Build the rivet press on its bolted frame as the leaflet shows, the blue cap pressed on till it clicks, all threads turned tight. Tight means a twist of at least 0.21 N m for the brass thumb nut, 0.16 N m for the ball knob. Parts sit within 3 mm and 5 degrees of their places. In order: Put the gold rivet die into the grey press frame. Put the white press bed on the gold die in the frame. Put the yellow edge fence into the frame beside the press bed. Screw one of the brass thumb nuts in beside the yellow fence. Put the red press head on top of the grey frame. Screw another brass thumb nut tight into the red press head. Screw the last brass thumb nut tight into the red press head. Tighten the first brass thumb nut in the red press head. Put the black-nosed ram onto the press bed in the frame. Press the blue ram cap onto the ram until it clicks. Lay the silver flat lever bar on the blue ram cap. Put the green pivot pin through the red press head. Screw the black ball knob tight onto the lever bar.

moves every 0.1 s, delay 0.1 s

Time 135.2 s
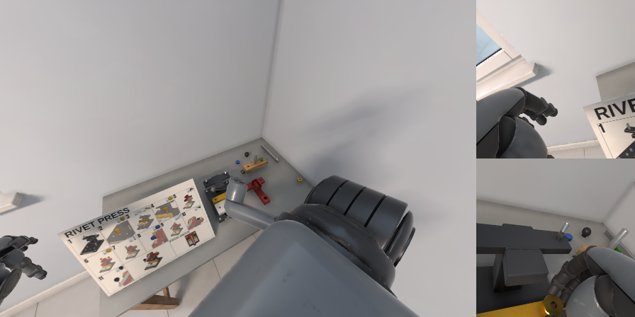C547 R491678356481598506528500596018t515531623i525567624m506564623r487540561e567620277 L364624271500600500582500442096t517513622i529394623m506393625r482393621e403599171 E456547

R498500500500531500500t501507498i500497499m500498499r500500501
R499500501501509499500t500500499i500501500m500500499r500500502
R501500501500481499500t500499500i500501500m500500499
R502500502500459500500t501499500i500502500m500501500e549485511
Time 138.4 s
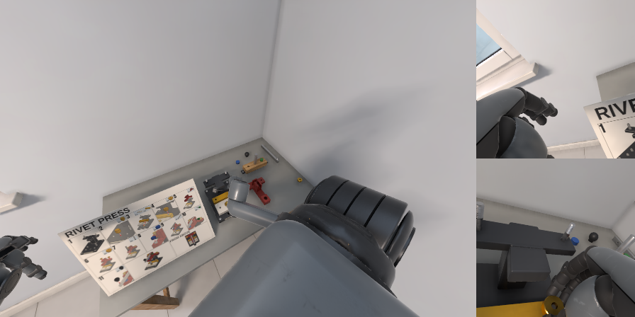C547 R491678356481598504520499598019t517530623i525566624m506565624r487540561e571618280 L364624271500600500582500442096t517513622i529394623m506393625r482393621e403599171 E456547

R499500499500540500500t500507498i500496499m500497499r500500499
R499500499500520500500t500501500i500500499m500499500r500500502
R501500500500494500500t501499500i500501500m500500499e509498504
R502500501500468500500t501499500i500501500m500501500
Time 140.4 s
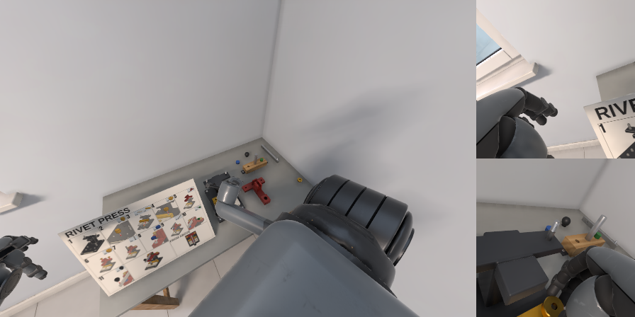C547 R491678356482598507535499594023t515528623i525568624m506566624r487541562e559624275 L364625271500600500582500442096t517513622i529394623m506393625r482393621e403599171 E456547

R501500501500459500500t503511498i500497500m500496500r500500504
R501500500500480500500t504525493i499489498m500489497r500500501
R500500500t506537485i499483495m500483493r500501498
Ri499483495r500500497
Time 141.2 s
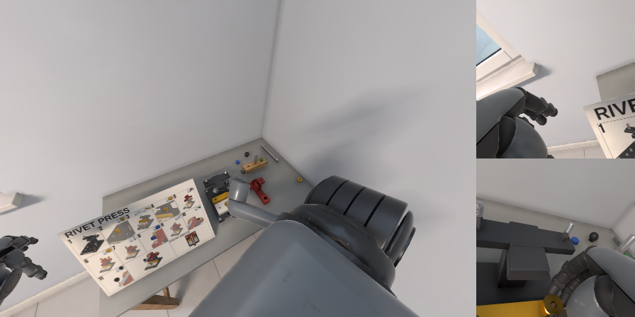C547 R491678356481598504519500598018t514532623i525567624m506564623r487541559e570618279 L364624271500600500582500442096t517513622i529394623m506393625r482393621e403599171 E456547

R498499500500541499500t503512497i500495499m500496499r500500499e450516492
R499499500500522499500t501500500i500501500m500499499r500500502
R502500501500496500500t502499500m500498499
R503500501500469500500t503499500i500503500m500499499
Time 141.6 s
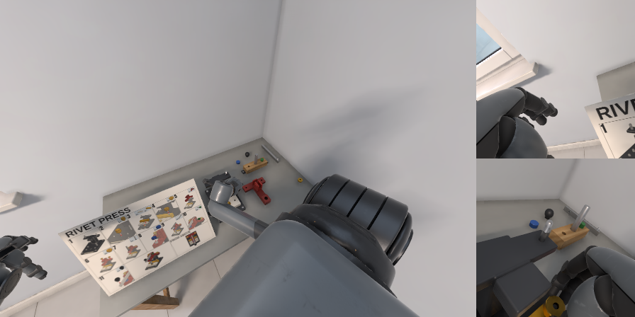C547 R491678356485598512560500580021t512530623i525567624m506568624r487541559e553626273 L365625271501600500582500442096t517513622i529394623m506393625r482393621e404599170 E456547

R503500500500453500500t502499500i500503500m500500499e556480515
R502500501500448500500t501499500i500504501m500502500
R501500501500459500500t502499501i500497501m500502501r500499506
R500500501500480501500i500497500m500502501
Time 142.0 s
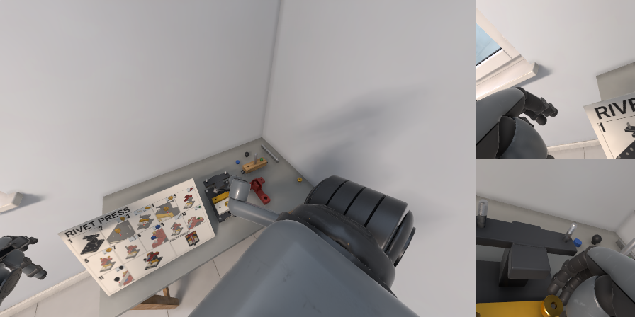C547 R491678356481598500498499600026t514528623i526571624m506568623r487541560e571618280 L364624271500600500582500442096t517513622i529394623m506393625r482393621e403599171 E456547

Ri499495500
R500499499500500500500t502508498i500497499m500497499
R500499499500512500500t503520494i499491498m500491497r500500498e490507493
R499500499500532500500t503522493i499490497m500490497r500500497
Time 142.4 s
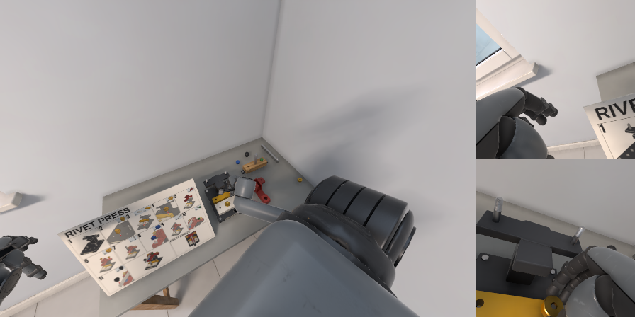C547 R492678356481598499491500600023t517529623i525568625m506568624r487540566e577614283 L365624271500600500582500442096t517513622i529394623m506393625r482393621e404599171 E456547

R499500499500546500500t502513497i499493498m500496499
R499499499500551500500t504514496i499492498m500495499r500500497e441524481
R497499500501541500500t503507498i500496499m500499499r500500499
R498499501501521499500t502500500i500499500m500501500r500500501e478506503
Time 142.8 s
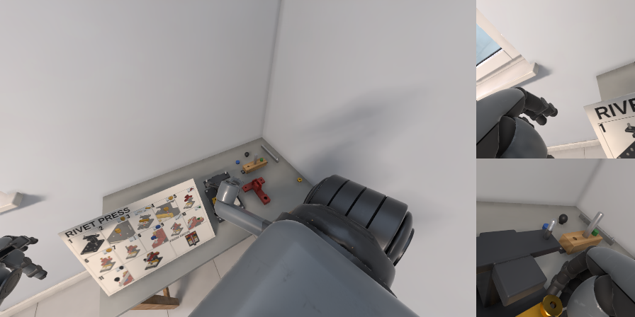C547 R491678356483598510553500585019t512531623i525568625m506566624r487540562e558624274 L365624271500600500582500442096t517513622i529394623m506393625r482393621e403599171 E456547

R500500501500495499500t502499500i500501500m500501500r500500502
R502500502500469500500t502498500m500501500e540487511
R502500501500453500500t502498500i500502500m500502500
R502500501500448500500t501498500i500503500m500503500e558470526
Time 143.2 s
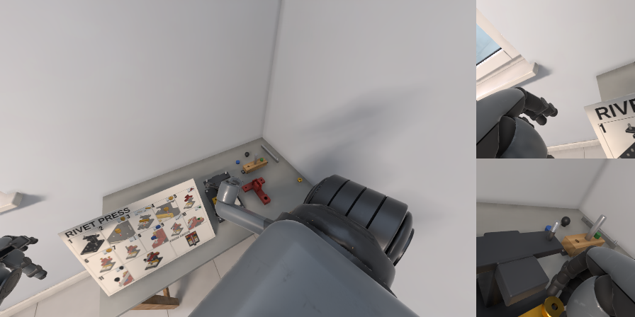C547 R491678356482598507535499594024t514527623i525568625m506567624r487540564e560623276 L364624271500600500582500442096t517513622i529394623m506393625r482393621e403599171 E456547

R502500501500459500500t500498500m500501500
R501500500500479500500t500498500
Rt501497500m500501500r500500501
Rt502497501m500502501r500500502
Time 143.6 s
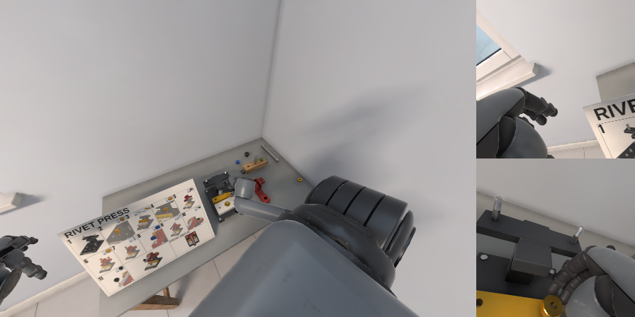C547 R491678356481598499488499599028t515526623i526571625m506569624r487540564e577613284 L364624271500600500582500442096t517513622i529394623m506393625r482393621e403599170 E456547

R500499500r500500502
hold
Rt501499500r500500501
R501500501
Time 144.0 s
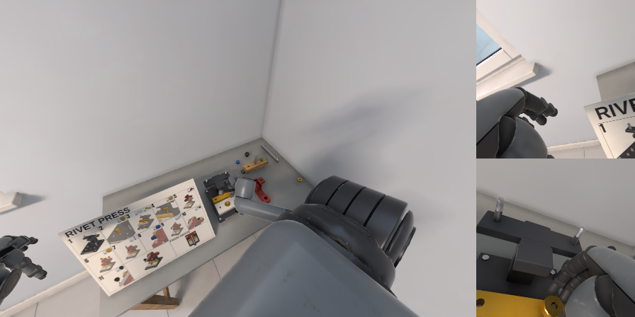C547 R491678356481598499488499599032t516523624i526571625m506571624r487540566e577613285 L364624271500600500582500442096t517513622i529394623m506393625r482393621e403599171 E456547

hold
R500500500
R500500500
hold
Rt500501500i500499500
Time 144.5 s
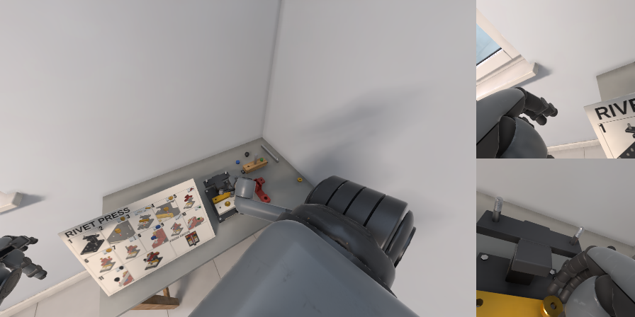C547 R491678356481598499488499599033t517522624i526571625m506571624r487540567e578613285 L364624271500600500582500442096t517513622i529394623m506393625r482393621e403599171 E456547

R499500499499498500500t500505499i500497499m500498499r500500499
R499500498499496501500t500502500i500498500m500498500r500500501
R499500499499497501500t500507500i499493500m500493500r500500501
Rt500510500i499490500m500489500r500500501
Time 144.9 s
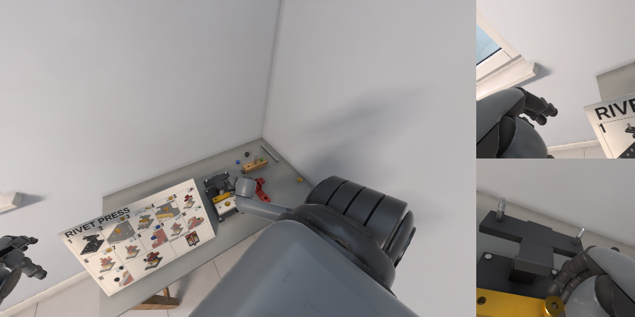C547 R491678356480598497484500599027t517525623i525569625m506569624r487540567e578612286 L364624271500600500582500442096t517513622i529394623m506393625r482393621e403599171 E456547

Rt500511500i499494500m500492500
Rt501509497i500496498m500496498r500500498
Rt503523491i499490496m500491495r500500497
Rt504534483i499483493m500485491
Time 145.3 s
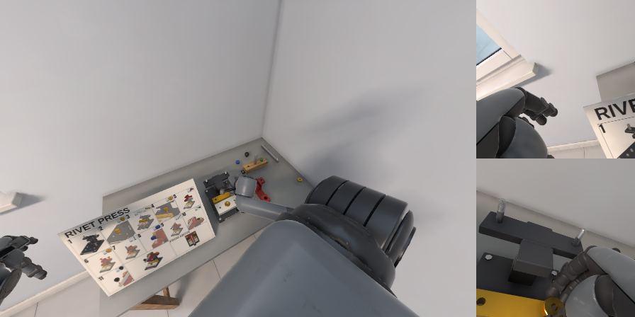C547 R491677356480598497484500599020t517529624i525566625m506566625r487540566e578612286 L364624271500600500582500442096t517513622i529394623m506393625r482393621e403599171 E456547

Rt504532485m500484492r500500497
Rt504534485i498479493m500481492r500500497
Rt504533485r500500497
Rr500500497
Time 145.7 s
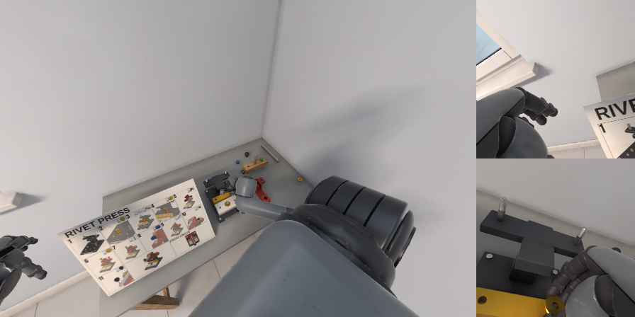C547 R491678356480598497484500599018t517531623i525566624m506565624r487540562e578612286 L364624271500600500582500442096t517513622i529394623m506393625r482393621e403599171 E456547

Rr500500497
hold
R501500499500501500500t505534484m500482492r500501497
R500500499500505500500
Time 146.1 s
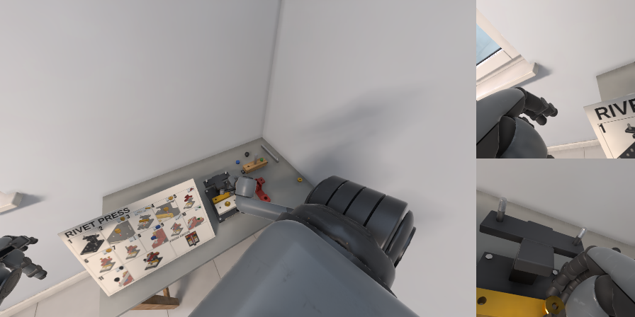C547 R491678356480598497485500599018t517531623i525565625m506565624r487540559e578612286 L365624271500600500582500442096t517513622i529394623m506393625r482393621e403599171 E456547

R500500499500510500500
R500500499500513500500
R500500499500514499500r500501499
R500500499500514499500
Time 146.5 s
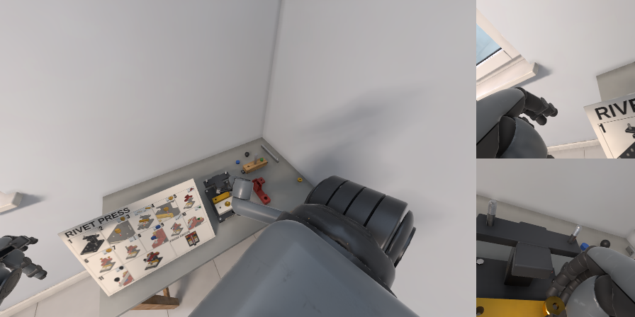C547 R491678356480598500499500600018t514531623i525565625m506566625r487541557e575615282 L365624271500600500582500442096t517513622i529394623m506393625r482393621e403599171 E456547

R501501499500514500500
R501501499500514500500t510534485i498482493m500480491r500501500
R502501499499513500500
R502501499499508500500t513534485
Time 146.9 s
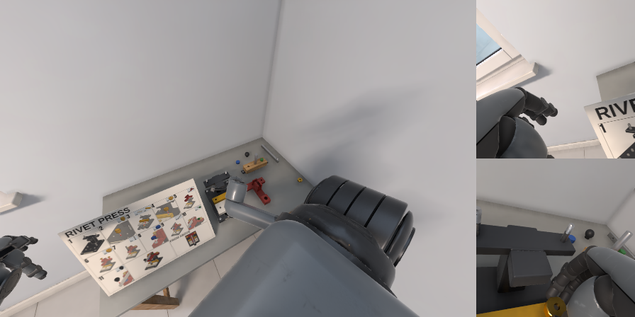C547 R490677356481598504519500598018t511532622i525564624m506567625r486543557e569620278 L365624271500600500582500442096t517513622i529394623m506393625r482393621e404599171 E456547

hold
R502501499500502500500t515534484m500478490
hold
hold
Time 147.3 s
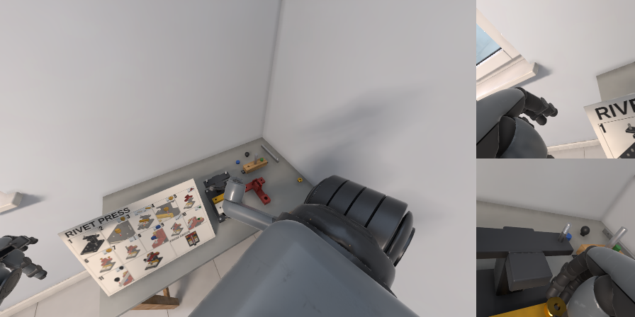C547 R490677356480598505523500597018t511531622i525564624m506567625r486543557e567621277 L365624271500600500582500442096t517513622i529394623m506393625r482393621e404599171 E456547

R502501499500507499500t516534484e495502500
R502501499500512499500
R502501499499513500500
R503500498499512500500
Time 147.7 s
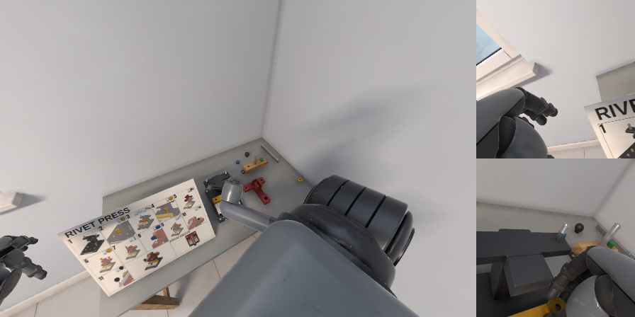C547 R490678356481598507532500595017t519532623i525562624m506567625r486543557e565621277 L365625271500600500582500442096t517513622i529394623m506393625r482393621e404599170 E456547

R504500497499508500500t502529486m500477489
Rt495524488m500480492
Rt493512494i499486495m500480492
Rt493513494
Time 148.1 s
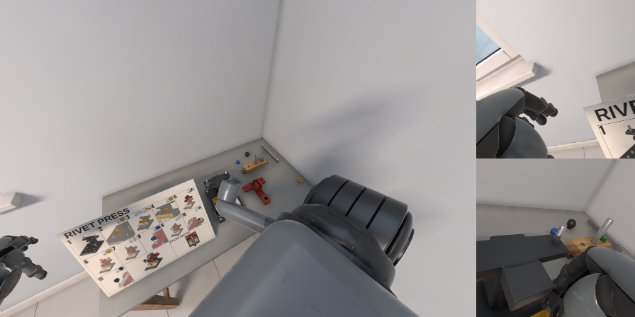C547 R490677356481598508539500592000t528552615i525558622m506564624r486543557e561623276 L365625271501600500582499442096t517513622i529394623m506393625r482393621e404599170 E456547

Rt495512494
R504501493499501499500t494503499i499493497m500487494r500499502
Rt492484506i500504500m500499498r500499505
Rt491471508i501512501m500507500r500497508
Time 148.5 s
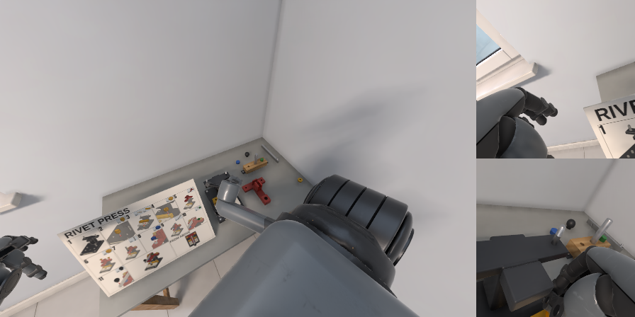C547 R490677357482598508540500592000t529552616i525559624m506564625r487542558e561623276 L365625271501600500582500442096t517513622i529394623m506393625r482393621e404599170 E456547

Rt491469508i501512501m500508500r500498507
Rt489464508m500508500r500499505
Rt487466505m500503500r500500503
Rt490484501
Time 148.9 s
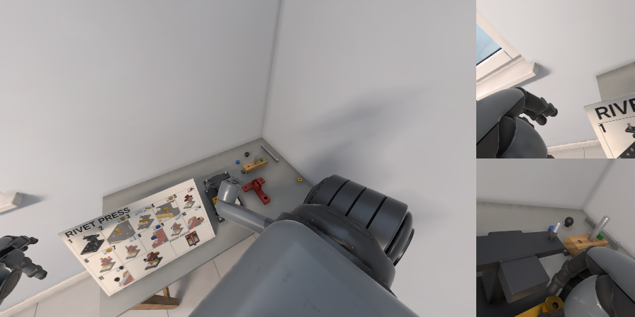C547 R491678356482598507541501591033t521523624i526571625m506573625r487540566e561623277 L364624271500600500582500442096t517513622i529394623m506393625r482393621e403599171 E456547

Rt497500500m500499500
Rt501507500 L499500500
Rt502508500
hold
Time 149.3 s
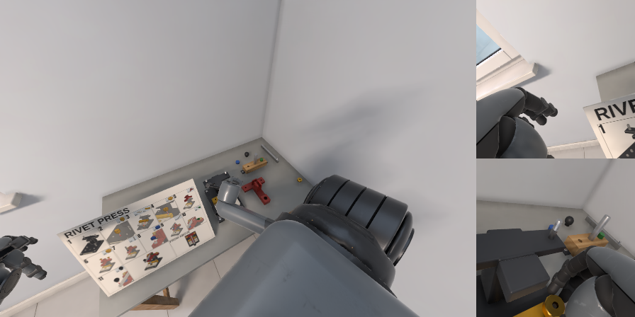C547 R491678356482598507540501591038t516518624i526572625m506572625r487540567e561623276 L364624271500600500582500442096t517513622i529394623m506393625r482393621e403599170 E456547

hold
hold
L501500501
hold
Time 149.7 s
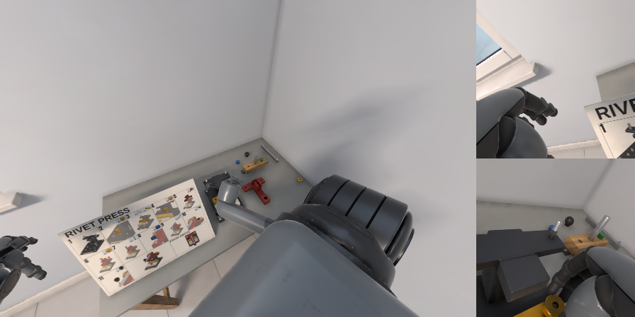C547 R491678356482598507540501591035t516521624i526572625m506572625r487540567e561623276 L364624271500600500582500442096t517513622i529394623m506393625r482393621e403599170 E456547

L500500500
hold
R500500499
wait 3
R500496500
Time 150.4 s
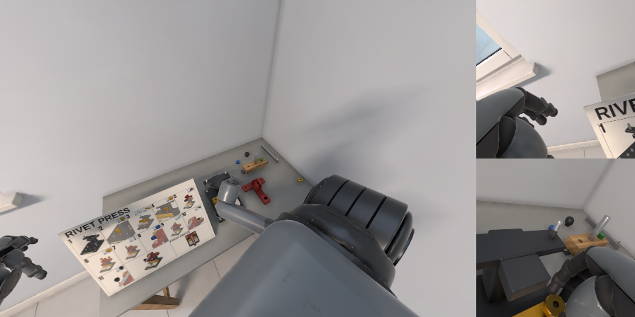C547 R491678356482598507540501591035t516521624i526572625m506572625r487540567e561623276 L364624271500600500582500442096t517513622i529394623m506393625r482393621e403599171 E456547

R500493500
R500492500
R500492500
R500488500
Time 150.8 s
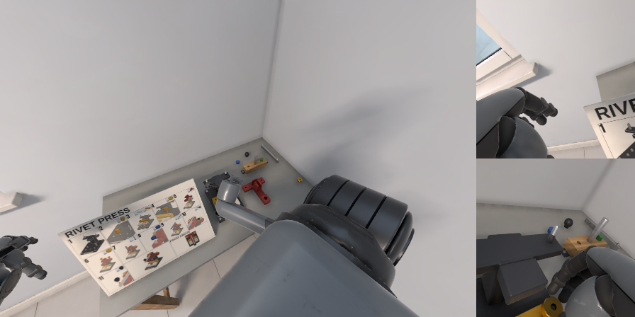C547 R491675356482598507540501591035t516521624i526572625m506572625r487540567e561623276 L364624271500600500582500442096t517513622i529394623m506393625r482393621e403599171 E456547

R502486498
R508487492
R515492485
R520499479e522492482
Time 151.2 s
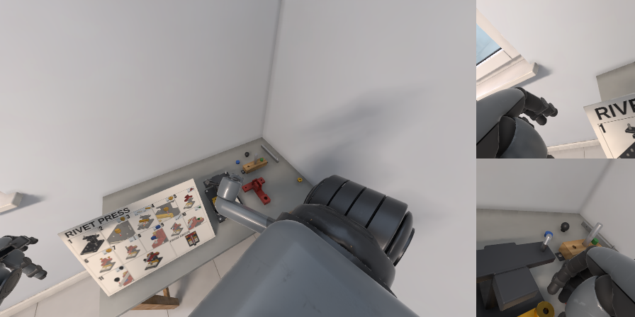C547 R492670354482598507541501591035t516521624i526572625m506572625r487540567e563622274 L365624271500600500582500442096t517513622i529394623m506393625r482393621e404599171 E456547

R522504477e523490481
R520506480e519490481
R515505484e514491485
R508503491
